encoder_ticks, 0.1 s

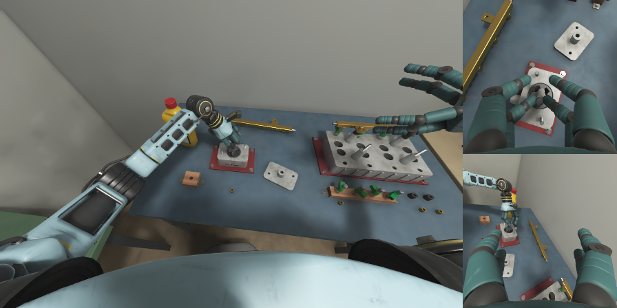R joints -10 45 61 125 109 -89 38, 383 -370 440, 70 63 -34, 71 -58 40, 112, tips 19 -66 131, 19 66 131, -19 66 131, -19 -66 131. L joints 49 11 -49 77 -117 78 -129, 531 -48 148, 6 -54 -84, -99 -11 0, 26, tips 19 21 131, 19 -21 131, -19 -13 130, -19 12 130. Torso joints 919. Base. Head -3 56. Camera 125 -6 648, 56 -3 -83, -5 -100 0
1939,2558,2744,3468,3290,1041,2485,112,19,-66,131,19,66,131,-19,66,131,-19,-66,131,2600,2175,1492,2923,713,2935,575,26,19,21,131,19,-21,131,-19,-13,130,-19,12,130,919,0,0,2048,2013,2684

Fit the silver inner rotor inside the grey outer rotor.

1939,2558,2745,3467,3290,1040,2485,112,19,-66,131,19,66,131,-19,66,131,-19,-66,131,2599,2174,1490,2918,712,2931,573,26,19,21,130,19,-21,131,-19,-2,126,-19,3,126,919,0,0,2048,2014,2684
